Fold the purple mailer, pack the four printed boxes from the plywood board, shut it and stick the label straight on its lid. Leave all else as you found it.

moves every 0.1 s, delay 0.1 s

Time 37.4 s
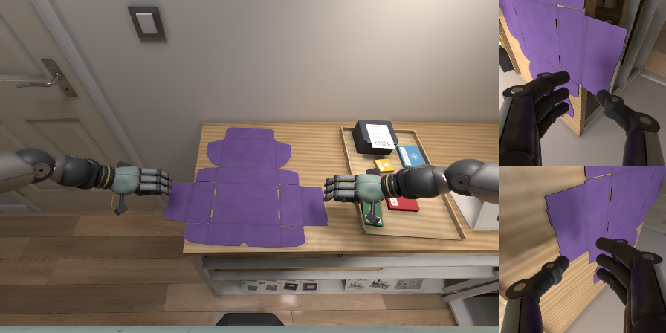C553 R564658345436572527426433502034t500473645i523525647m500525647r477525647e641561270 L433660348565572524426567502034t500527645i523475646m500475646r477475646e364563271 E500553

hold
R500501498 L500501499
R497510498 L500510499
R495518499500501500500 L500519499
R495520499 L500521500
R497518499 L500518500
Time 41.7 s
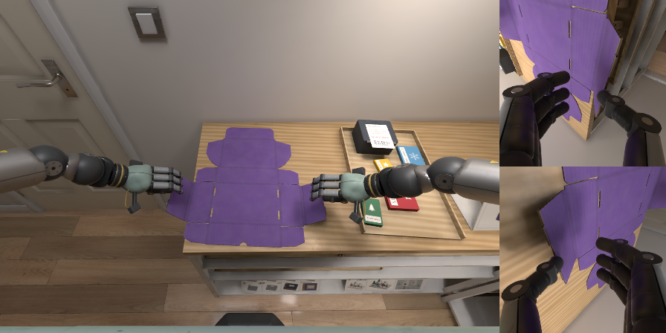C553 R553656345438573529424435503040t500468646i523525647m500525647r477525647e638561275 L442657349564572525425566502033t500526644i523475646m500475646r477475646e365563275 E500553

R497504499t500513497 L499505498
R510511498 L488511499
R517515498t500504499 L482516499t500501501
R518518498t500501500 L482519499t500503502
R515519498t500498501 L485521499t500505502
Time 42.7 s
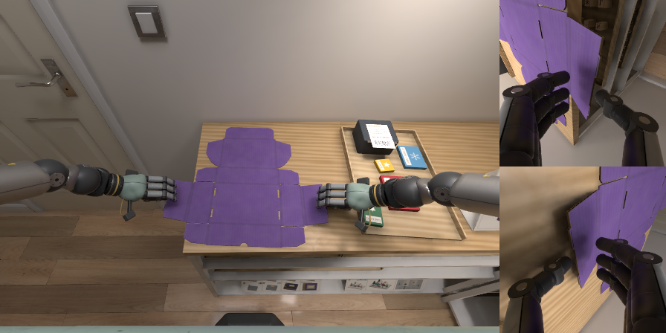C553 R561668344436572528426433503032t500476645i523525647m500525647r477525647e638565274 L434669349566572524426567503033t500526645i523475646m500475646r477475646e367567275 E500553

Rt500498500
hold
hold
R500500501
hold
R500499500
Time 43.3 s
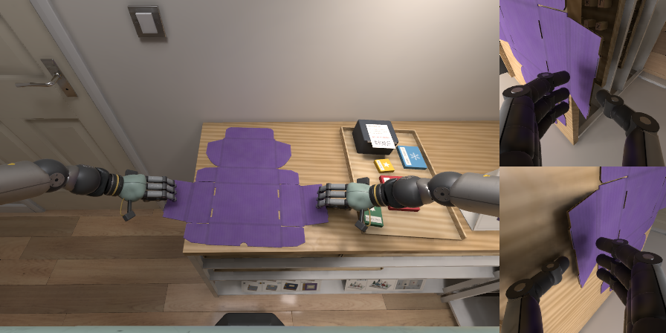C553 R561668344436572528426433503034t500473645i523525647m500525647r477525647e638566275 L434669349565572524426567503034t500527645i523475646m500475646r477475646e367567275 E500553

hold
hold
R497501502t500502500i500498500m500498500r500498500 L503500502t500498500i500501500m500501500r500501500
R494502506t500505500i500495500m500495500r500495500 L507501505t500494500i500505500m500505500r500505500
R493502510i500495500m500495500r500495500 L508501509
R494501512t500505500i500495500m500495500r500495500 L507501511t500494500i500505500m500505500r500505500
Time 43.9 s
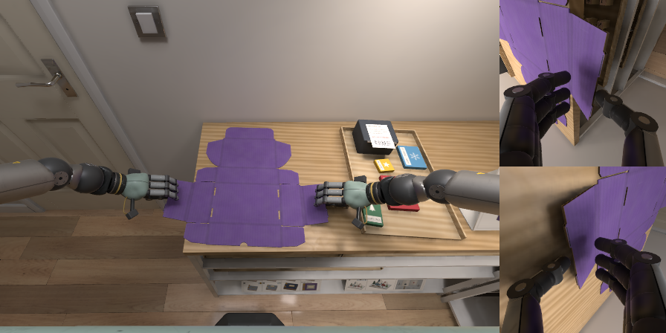C553 R559669347436572528426433503029t500476645i523523647m500523647r477523647e637566277 L436670351565572524426567503029t500524645i523477646m500477646r477477646e368568277 E500553

R495501514t500505500i500494500m500494500r500494500 L506501513t500494500i500505500m500505500r500505500
R497501514t500505500i500494500m500494500r500494500 L505501513t500494500i500505500m500505500r500505500e510501516
R498501512t500505500i500494500m500494500r500494500 L503501511t500494500i500505500m500505500r500505500
R499500508t500505500i500494500m500494500r500494500 L502500509t500494500i500505500m500505500r500505500
R500500504t500505500i500494500m500494500r500494500 L501501504t500494500i500505500m500505500r500505500
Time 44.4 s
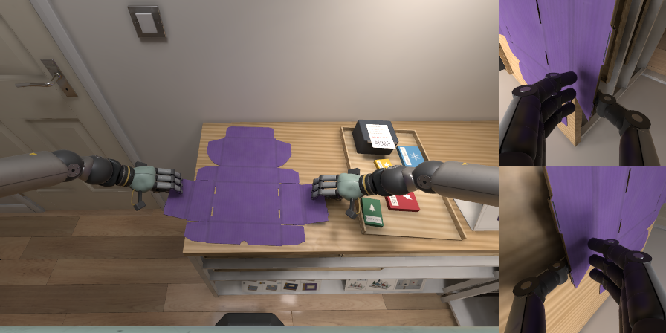C553 R557670354436572528426433503015t500482645i523515647m500515647r477515647e633568282 L438671358565572524426567503014t500516645i523484646m500484646r477484646e372569283 E500553

R501501500t500505500i500494500m500494500r500494500 Lt500494499i500505500m500505500r500505500
Rt500506500i500494500m500494500r500494500 L499500499t500494499i500505500m500505500r500505500
R501500499t500501500i500499500m500494500r500494500 L499500499t500496500i500505500m500505500r500505500
Rt500507497i500495498m500497498r500497498 Lt500500499i500500499m500505500r500505500
R499499499t500519490i500488494m500491495r500492495 L500498499m500505500r500505500
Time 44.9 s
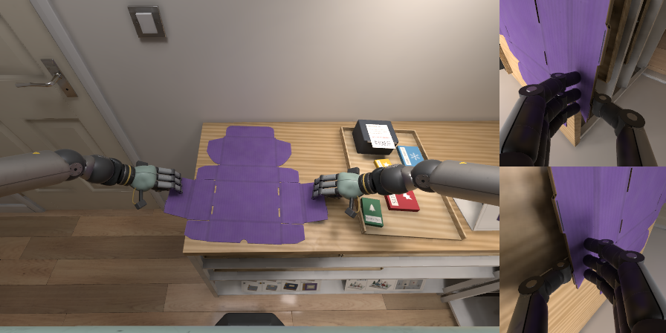C553 R557670355436572528426433503004t500486646i523510648m500507647r477506647e633569283 L438671358566572524426567503003t500511646i523489647m500491647r477491647e372570284 E500553

R497493499502500500500t500530482i500482491m500485492r500487492 L503492499501500500500t500492497i500505498m500503499r500503499
R495486498504500499500t500531480i500480490m500483491r500486492 L505486498503500500500t500478489i500512495m500509495r500508495
R497483495509499499500i500480490m500483491r500485492e507493491 L505483494509500500500t500468481i500518493m500515492r500513492
R499483494514499499500t500527482e510494485 L502482492515500499500t500468479i500518492m500517491r500516491
R501483493518500499500t500527483m500483491e511499480 L500483491518499499500t500470480i500518492
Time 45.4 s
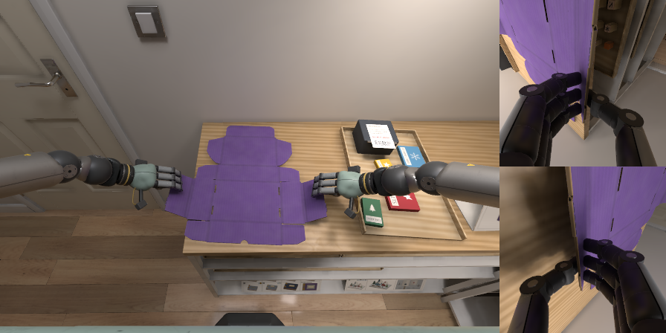C553 R555665354436569534426433496000t500491643i523508646m500506646r477505645e635566280 L440666357566569530426567509000t500508644i523491646m500492646r477494646e370568280 E500553

R501484493519500499500e510502479 L500483491519499499500t500471481i500519492m500518491
R502485493519500499500e508503481 L501484492520499499500
R502486495520500500500e507503483 L501486492520499499500
R503488495520499500500e504506487 L501488493519499499500
R503489496520499499500e502508490 L501489493520499499500
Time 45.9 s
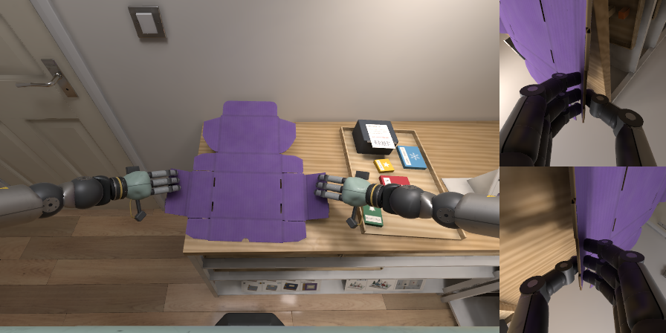C553 R556656352436553556425439472000t500491643i523508646m500506646r477504645e640567269 L441657354566553553427560531000t500507644i523491646m500493646r477494646e363568268 E500553

R503490497520500499500e501508493 L501490493520499500500
R503492497521500499500 L501491494520498500500
R503494497521500499500 L502493495521498499500
R503495498521500499500 L502495495521499499500
R503496500521500500500 L501496497521499500500i500520490r500514492
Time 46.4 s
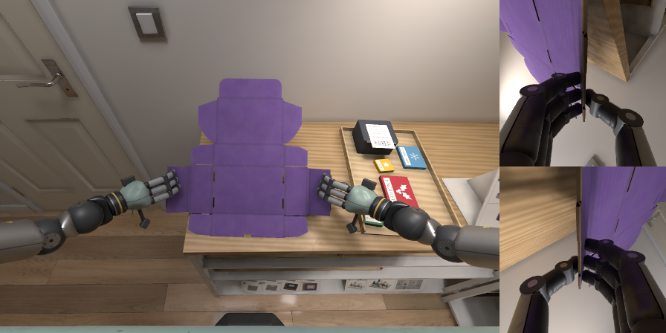C553 R557651351436531570426454452000t500491643i523509646m500506646r477503644e641571266 L442652352566531569427546550000t500507644i523491646m500493646r477495645e362572263 E500553

R503497501521500500500 L501497498521498500500
R503498502521500499500i500478489r500487493 L502498499521498500500
R503499503521500499500 L501500500521498500500
R503501504521500500500 L501501501521498500500
R503502504519500500500e481530513 L501502502520498499500e520531512
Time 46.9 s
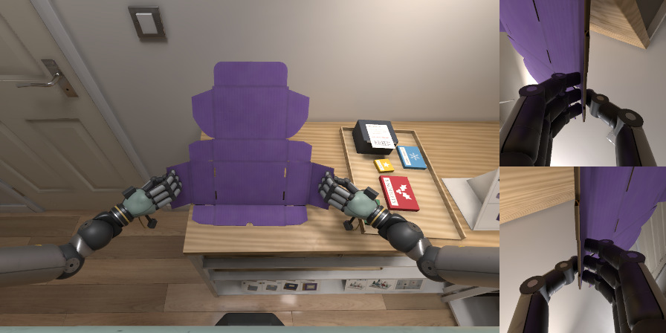C553 R558649352435503576426474437000t500491643i523509646m500506646r477503644e636582269 L443650351565504576426525562000t500507644i523491646m500493646r477495645e367584265 E500553

R502502502512501500500 L500502501513499500500
R501500501505501500500
hold
Rt500526484m500482491
hold
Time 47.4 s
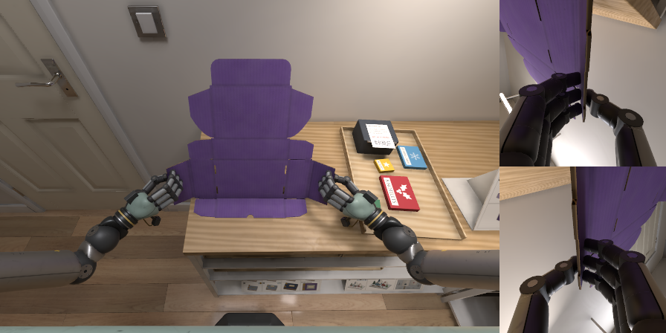C553 R559649353434492575427483434000t500491643i523509646m500506646r477503644e631590272 L443650352565493576426516565000t500507644i523491646m500493646r477495645e372591268 E500553

R501501500500501500500 L500500500499499500500
R501501499493501500500 L500500499493499500500t500472482m500518490r500514493
R501500497485500499500 L499500497486500500500
R500499496482500499500 L499500496482500500500
R501500496482501500500 L500500496481500500500
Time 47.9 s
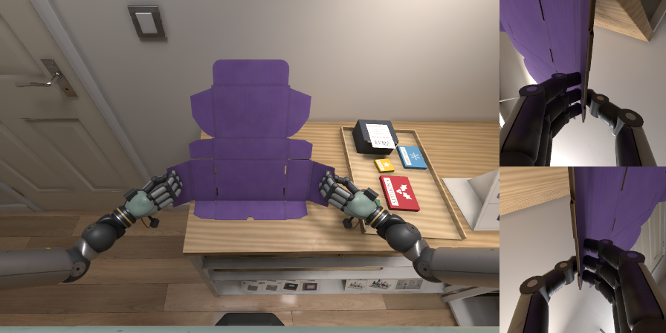C553 R559649352435504575426474437000t500491643i523509646m500506646r477503644e634585270 L443650351564503577425526561000t500507644i523491645m500493646r477495645e369587267 E500553

R501501497481501500500 L500500497481500500500
R501502498481500500500 L500501499481500500500
R501503499481500499500 L500503500481501500500
R501504500481500499500 L500505501481501501500
R500506502481500500500 L499506502481500501500
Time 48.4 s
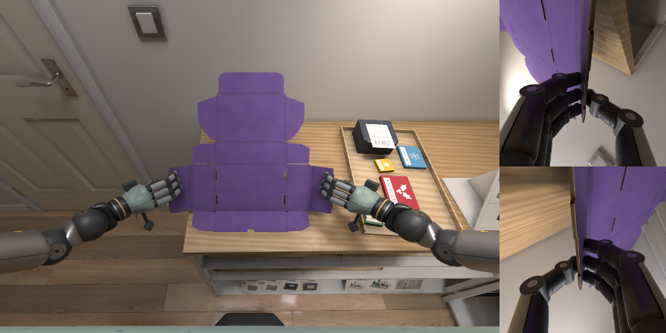C553 R559651352435529570426455450000t500491643i523508646m500506646r477503644e640573266 L444652351565529571426546549000t500508644i523491645m500493646r477495645e363575263 E500553

R500507503481500500500e501486506 L499507502481500501500
R501508503481500499500 L499508503481500500500
R501509504481500499500 L499508504481500500500
R501510504480500500500 L500510504481500501500e504492515
R501511505480500500500 L500512505481500501500
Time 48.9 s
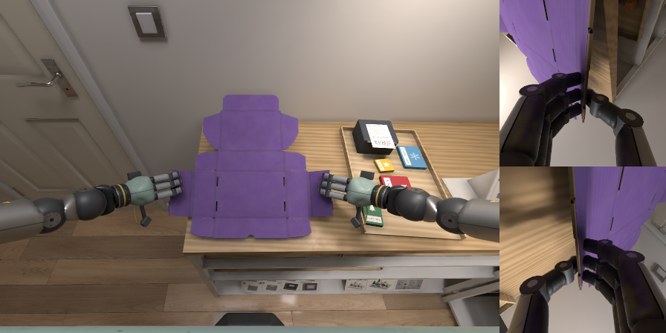C553 R559656353435552555426440469000t500491643i523508646m500506646r477503644e641567268 L443657352565551556426560530000t500508644i523491645m500493646r477495645e363569265 E500553

R501513506481500499500 L499513506481500501500
R501514506481500499500 L499513506481501501500
R501512505481500499500 L499513505481501501500
R501511504481500499500 L499512504481500501500
R501508502481500499500 L499508502481500501500i500520490m500519489
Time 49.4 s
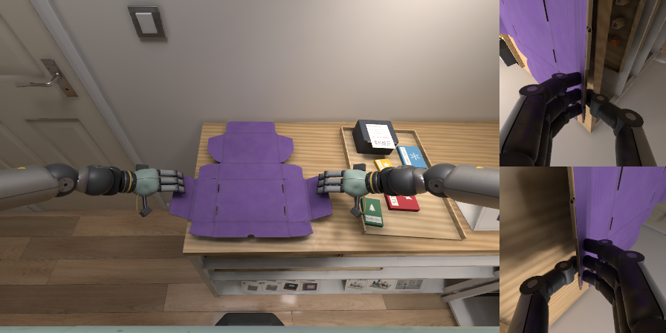C553 R559664356435568534426433492000t500491643i523508646m500506646r477504644e636566278 L443665355565568534426567507000t500508644i523491646m500493646r477495645e367568275 E500553

R501504499481500499500 L499504499481500501500
R501499496481500499500 L500499497481500501500
R501496494481500499500e486492521 L500497494481500501500
R500496493481500499500e484493522 L500496493482501501500e515493522
R499496493481499499500e482496522 L500497492481501500500e518494524
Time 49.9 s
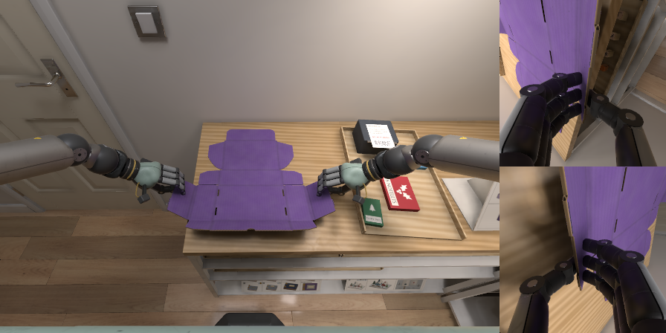C553 R559665354435576508426435516000t500491643i523507646m500506646r477504644e630564288 L443666353565576509426565483000t500508644i523492645m500493646r477495645e373567286 E500553

R499497494481499500500e479497523 L500497493481501500500
R500498494481500500500e478499525 L500499493481501501500r500513494
R500499493481499499500e475502524 L500500493481501501500
R500500493481499500500e472504525 L500500493480501501500
R499501493481499500500 L501500494480501500500
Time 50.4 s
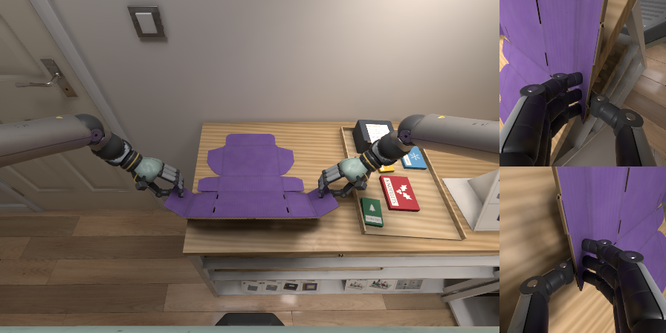C553 R559664351435574482426444537000t500490644i523507646m500506646r477504644e620563299 L443665349565574483426556462000t500508644i523492645m500493646r477494645e383565297 E500553

R499502493481499499500 L501502493481501500500
R499503493481499499500 L501504492481501500500
R498504492480499500500i500482491r500487495 L502505492480501500500
R498506492480499500500 L502506491480502500500m500518490r500512496
R498507492481499500500 L503507491481502500500
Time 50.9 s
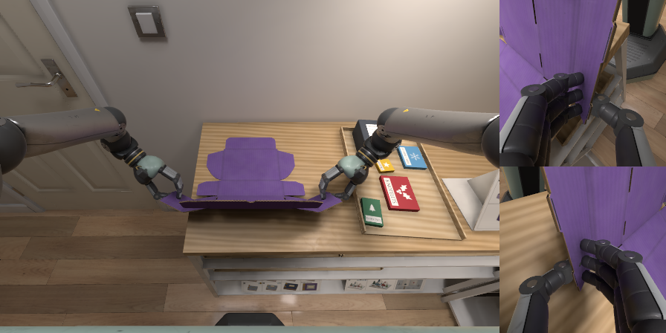C553 R560664348435563458426461555000t500489644i523505645m500505646r477504643e603566311 L443665347566563459427540444000t500509645i523493645m500494645r477494644e401569310 E500553

R497508492484498500500t500530482i500484491m500484491 L503507492484502501500
R497509491487498500500t500531480i500485492m500485492r500486494 L503508491487502501500t500468478i500516492m500516492r500515493e529522504
R497509490488498499500e483520500 L503509490488502501500e511517499
R497509489490497499500e496513498 L503509489489503501500e502512497
R497509489e498510498 L503508489
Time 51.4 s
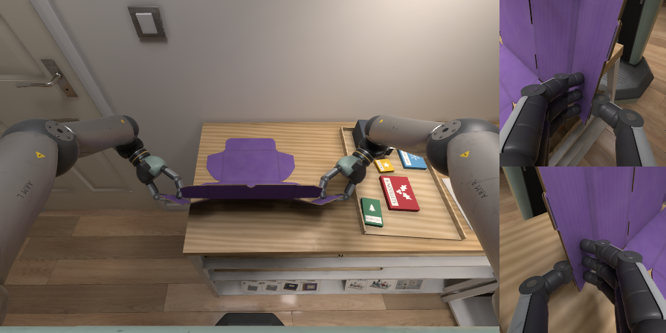C553 R560665347434551445427474563000t500488644i523505645m500506645r477506644e588575316 L443666346567551445428526436000t500509645i523493645m500493645r477492644e416576315 E500553

R497508492500497499500 L502507492500502501500
R497506495508498499500 L502505496508502500500
R498504497514498499500 L502503498515502501500
R498503500516497499500 L502502501517502501500
R498502503518498499500 L501501504518502501500
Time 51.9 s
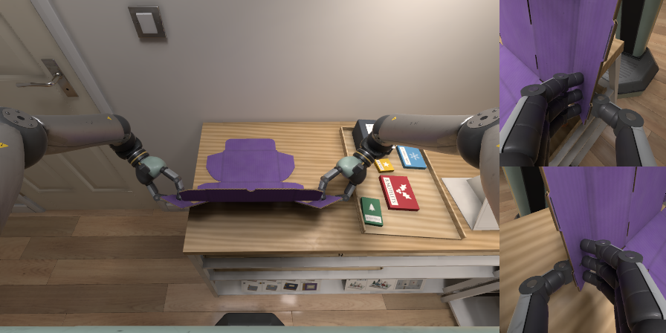C553 R559664347434558451427466559000t500489644i523506645m500505645r477505644e596569315 L443665346566558452427534441000t500508644i523493645m500493645r477493644e408569314 E500553

R498502505518498499500 L502501505518501500500
R498502505518499499500e523492486 L503500506518501500500e474493485
R498501504518499500500e525498483 L502500506519501500500e475496483
R499501504519499500500e525499481 L502500505519501500500e474497482
R499501504519499500500e524498481 L502500504519500500500e476497481
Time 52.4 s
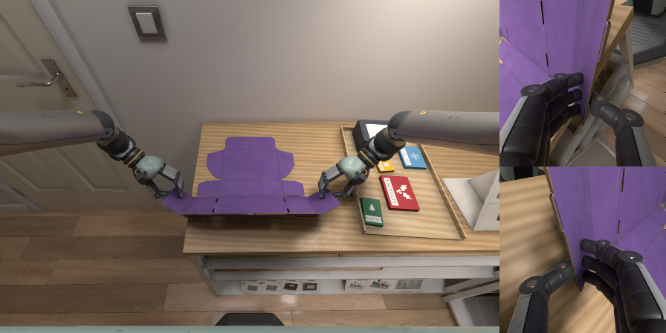C553 R559664349435571472426449544000t500490644i523505645m500505645r477505644e612561306 L443665348565571473426550455000t500508644i523493645m500493645r477493644e392562306 E500553

R499500503519499500500 L501500504519500500500t500470480i500516493r500516493
R499500504519499500500 L501500504519500500500
R500501504518500500500 L500501504518500500500
R500502505518500500500 L500501505518500499500
R500503505518500500500m500484492r500485493 L500502505518500499500
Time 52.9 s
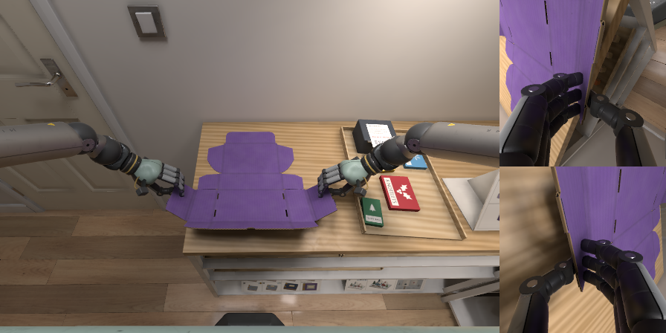C553 R559665353435576498426437524000t500490643i523506645m500506645r477505644e624560295 L443666352565576499426562475000t500507644i523493645m500493646r477493645e379560294 E500553

R500504505518500500500 L500503505518500500500
R500504505517500500500 L500504505517500500500t500471481i500517492m500517492r500518492
R500504504517500500500 L500504505517499500500
R500503504514500500500 L499503504515499500500
R501501501508500499500
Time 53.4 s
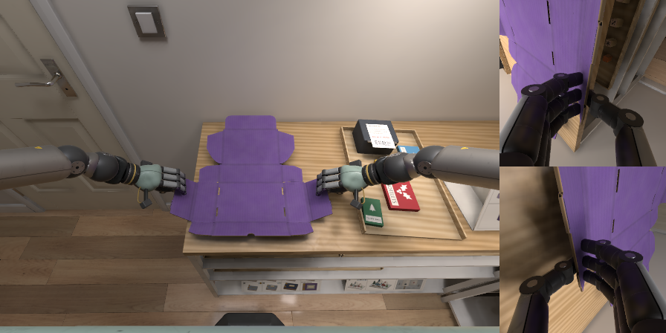C553 R559667356435572522426433502000t500490643i523506645m500506645r477505645e631563287 L443668356565573523426567497000t500507644i523493645m500493646r477493645e373564286 E500553

R501500500t500528482i500484492r500484492
hold
hold
hold
Rt500517492i500491496m500491496r500491496 L500499499t500483491i500510496m500510496r500510495
Rt500502500i500499500m500499500r500499500 Lt500498500i500501500m500501500r500501500
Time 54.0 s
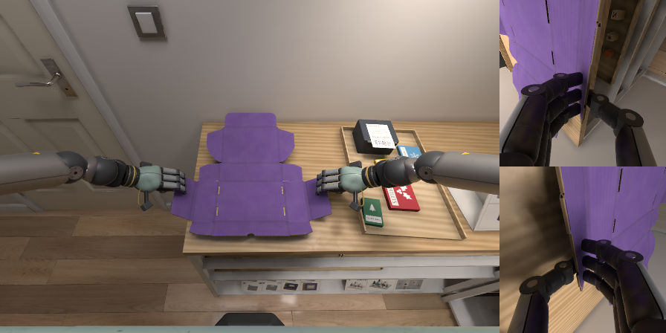C553 R559667357435572525426433500000t500490643i523506645m500506645r477504645e632564285 L443668356565572526426567499000t500508644i523493646m500493646r477493646e372565284 E500553

Rt500499500i500501500m500501500r500501500 Lt500501500i500499500m500499500r500499500
R500499499
Rt500500499i500501500m500501500r500501500 Lt500500499i500499500m500499500r500499500
Rt500500499m500501500r500501500 Lt500500499m500499500r500499500
Rt500497499i500504500m500504500r500504500 Lt500503499i500495500m500496500r500496500
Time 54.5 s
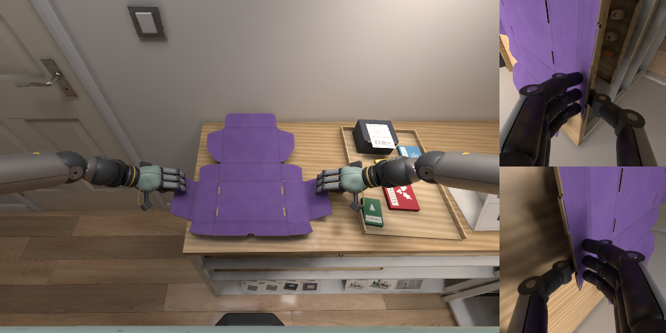C553 R559667357435572525426433499002t500487644i523508646m500507646r477506645e632564285 L443668356564572526426567499002t500511645i523491646m500491646r477492646e372564284 E500553

Rt500492500i500510500m500509500r500510501 L500499499t500509499i500490500m500492500r500491500
Rt500491500i500510500m500509500r500510501 Lt500515499i500487500m500488500r500488500
Rt500492501i500507501r500508501 Lt500518500i500487501m500487501r500486501
Rt500497501m500504501 Lt500514501i500488501m500487501r500487501
Rt500500501r500503501 Lt500512501i500488500m500487500r500487500
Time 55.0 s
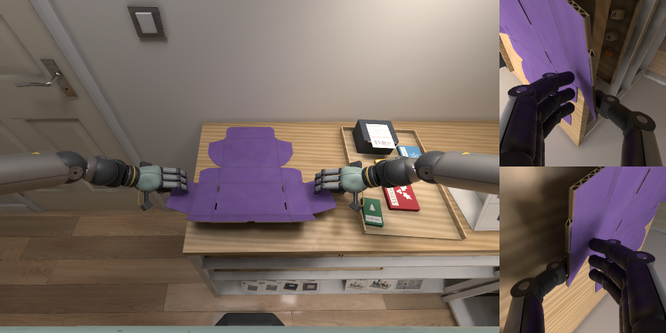C553 R559667357435572526425433499017t500480644i523517646m500515646r477514646e632564285 L443668356564572526426567499020t500520644i523481646m500482646r477483646e372564284 E500553

Rt500502500 Lt500511501i500488500m500487500r500487500
Rt500502500
hold
Li500498500
hold
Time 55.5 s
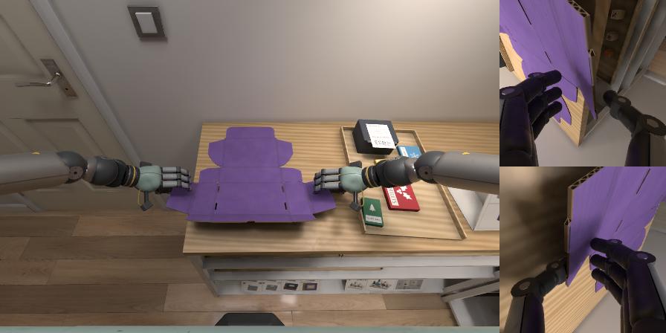C553 R559667357435572526425433499020t500480645i523518647m500518647r477518647e632564285 L443668356564572526426567499055t500537645i523464647m500464647r477464647e372564284 E500553

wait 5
R504495500 L496495500e501494503
R513488502 L487488503e498491499
R517484504 L482484508501501500500
R515483503502498499500 L484485514502504500500
R507484500503494496500 L491487525503507500500
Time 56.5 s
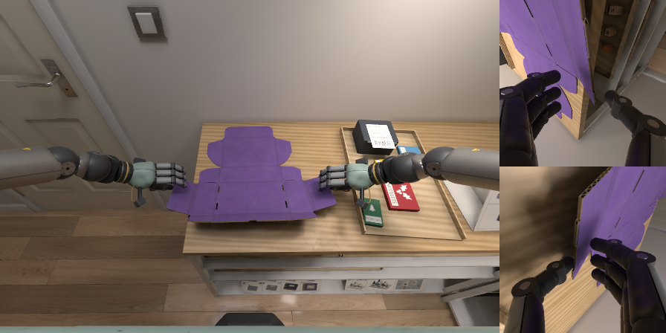C553 R563663358435572526425433499020t500480645i523518647m500518647r477518647e633562283 L438664358564572526426567500056t500538645i523464647m500464647r477464647e371562283 E500553

R496486497505491493500 L499491540506512501500
R488489494507489491500e499494503 L505497548507515501500
R485490493508487491500 L508498551507515501500
R485489492508486491500 L511497549506512501500
R485488491508487490500 L515497544505508501500
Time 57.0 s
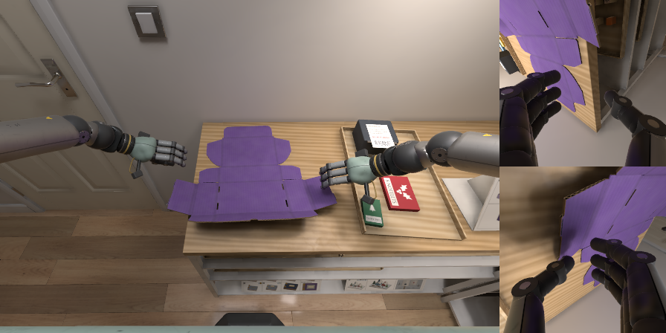C553 R561656356441577523419445479020t500480645i523518647m500518647r477518647e634557283 L438660380569570518428565523056t500538645i523464647m500464647r477464647e385563299 E500553

R485489491508487490500 L519499539503505501500
R485491492508487491500 L521500535502502501500
R484492493508488491500 L520501529
R483495494507488491500 L511500515
R480497495508487491500
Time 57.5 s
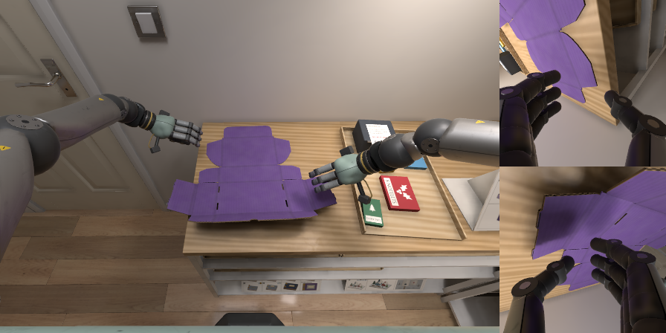C553 R553652352450584522420465452020t500480645i523518647m500518647r477518647e632552286 L448660401570570515430563533056t500538645i523464647m500464647r477464647e413574314 E500553

R478500495508487490500
R477502496508487490500e484501520
R478503497508486490500e483501520
R478504498508486490500
R478504498508487490500
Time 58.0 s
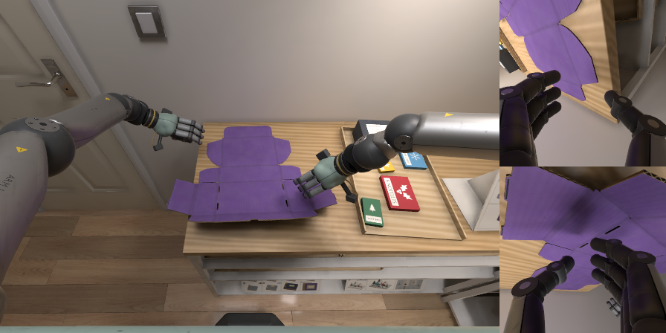C553 R542652351460589524431488429020t500480645i523518647m500518647r477518647e625551295 L449660403570570516430563533056t500538645i523464647m500464647r477464647e415575314 E500553

R478504496508487491500
R478504496508487491500
R479504497509487490500
R479504497509487490500
R478504497508487490500
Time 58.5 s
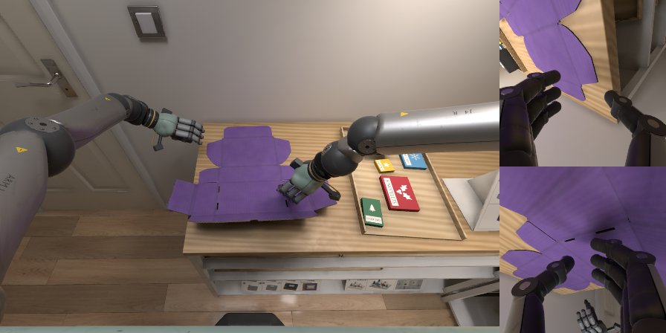C553 R530655350471591530451512414020t500480645i523518647m500518647r477518647e612550306 L449660403570570516430563533056t500538645i523464647m500464647r477464647e415575314 E500553

R478504496508487490500e467498520
R479504497508487491500e468498518
R479504497508487491500e467498516
R479504497508487490500e464500516
R479504497508487490500
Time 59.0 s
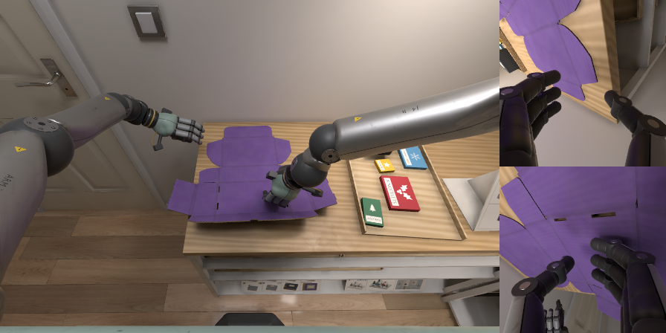C553 R518658348479590537478533408020t500480645i523518647m500518647r477518647e595548316 L449660403570570516430563533056t500538645i523464647m500464647r477464647e415575314 E500553

R479504497508487491500
R479505497509487491500
R479505496509487490500
R479504496508487490500
R482503498507489491500
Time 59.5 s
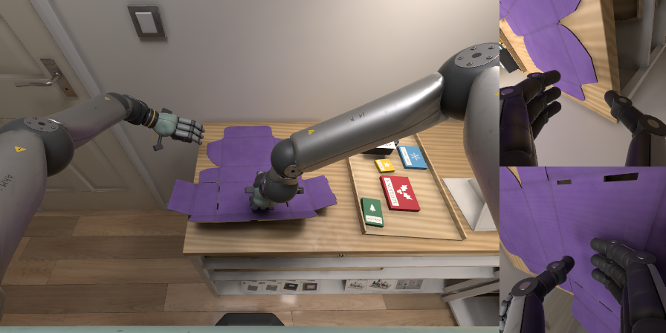C553 R506661347485587547508548413020t500480645i523518647m500518647r477518647e576550322 L449660402570570516430563533056t500538645i523464647m500464647r477464647e415575314 E500553

R490502498504494495500
hold
hold
hold
hold
